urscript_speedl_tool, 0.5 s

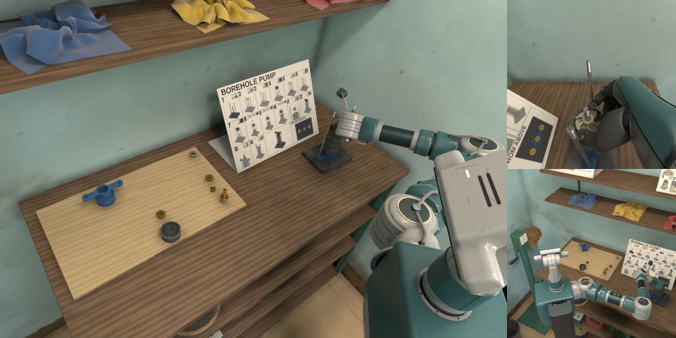R 390 725 930, -26 76 59, 91 -1 41, 21, tips 15 22 124, 15 72 125, 6 44 74, -10 40 66, -22 39 60. Base. Camera 886, 8 72 69, 99 -12 0

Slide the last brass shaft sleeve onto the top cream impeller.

speedl(in_tool([0.057, -0.023, -0.132, 0.04, -0.02, -0.04]), a=5)
rq_move(219)
set_thumb([0.000, 0.008, 0.000])
set_index([0.000, -0.007, 0.000])
set_middle([-0.002, 0.000, 0.000])
set_ring([0.000, 0.002, 0.001])
set_little([0.002, 0.000, 0.000])
set_base([0.000, 0.000, 0.000])
